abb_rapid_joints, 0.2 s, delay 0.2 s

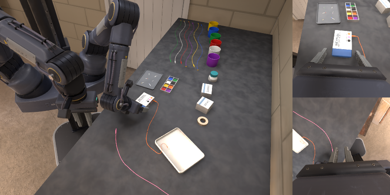R joints -40 48 -11 66 -10 77 56, 506 47 203, 0 0 -100, -36 -93 0, 20. L joints -1 47 3 109 -56 78 -10, 357 295 30, -36 61 -71, 86 51 0, 92. Torso joints 499. Camera 962 64 728, -64 29 -71, 41 91 0
T_ROB_R: MoveAbsJ [-40.0,48.1,-10.7,66.3,-9.5,76.9,56.3], vmax, fine, tool0;
T_ROB_R: g_MoveTo 20.2;
T_ROB_L: MoveAbsJ [-1.2,46.9,3.5,108.7,-56.0,77.6,-9.6], vmax, fine, tool0;
T_ROB_L: g_MoveTo 92.0;
Set_torso [498.9];

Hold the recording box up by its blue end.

T_ROB_L: MoveAbsJ [-1.0,48.3,3.1,108.5,-56.5,76.6,-8.9], vmax, fine, tool0;
T_ROB_L: g_MoveTo 52.0;
